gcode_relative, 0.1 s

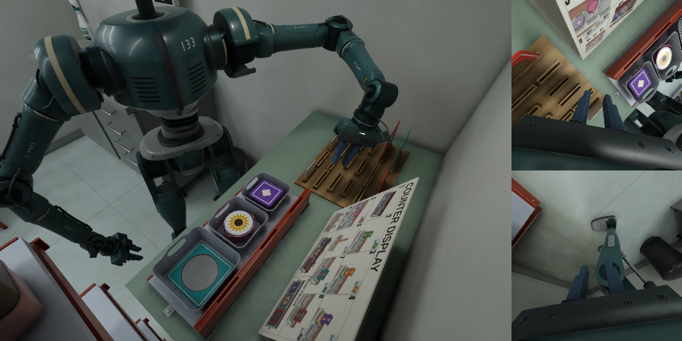R 114 -315 565, -7 41 -91, -100 2 8, 30. L 388 379 994, -1 -36 -93, -47 -82 32, 24. Base. Camera 765 -76 1509, -64 30 -71, 45 89 -3

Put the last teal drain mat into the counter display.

T2 G91 G1 X-0.5 Y24.7 Z0.9 A1.4 B-0.7 C-2.9 S23.6
